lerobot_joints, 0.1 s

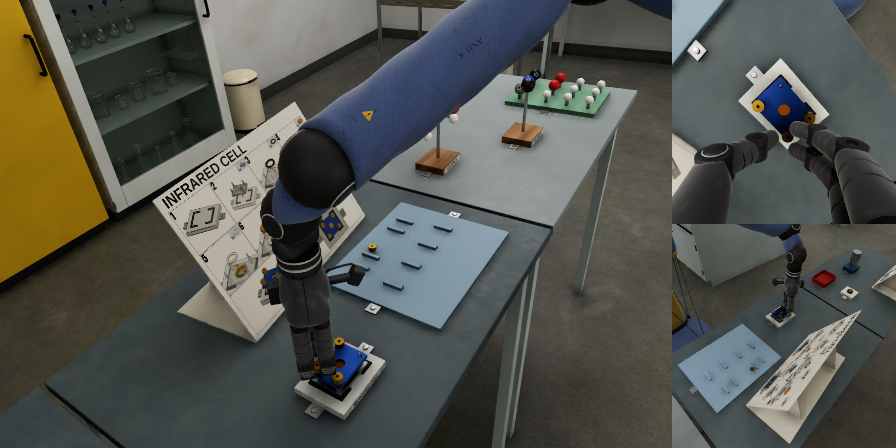R joints 110 -16 -127 63 -59 35 45, 846 282 61, 1 0 -100, -61 79 0, 12, tips 0 -18 176, 15 17 178, -15 17 178. Torso joints 622. Camera 491 718 684, 46 -69 -57, -86 -49 -10
{"j1.pos": 110.2, "j2.pos": -16.1, "j3.pos": -127.2, "j4.pos": 62.6, "j5.pos": -58.7, "j6.pos": 35.5, "j7.pos": 44.6, "grip.pos": 8, "thumb_x.pos": 0.0, "thumb_y.pos": -18.1, "thumb_z.pos": 176.2, "index_x.pos": 15.2, "index_y.pos": 16.6, "index_z.pos": 178.1, "middle_x.pos": -15.2, "middle_y.pos": 16.9, "middle_z.pos": 178.0, "t1.pos": 621.6}

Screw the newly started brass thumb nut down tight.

{"j1.pos": 112.9, "j2.pos": -17.7, "j3.pos": -132.8, "j4.pos": 63.9, "j5.pos": -51.0, "j6.pos": 39.6, "j7.pos": 20.8, "grip.pos": 8, "thumb_x.pos": 0.0, "thumb_y.pos": -18.2, "thumb_z.pos": 176.2, "index_x.pos": 15.2, "index_y.pos": 17.2, "index_z.pos": 178.1, "middle_x.pos": -15.2, "middle_y.pos": 17.0, "middle_z.pos": 177.9, "t1.pos": 621.8}
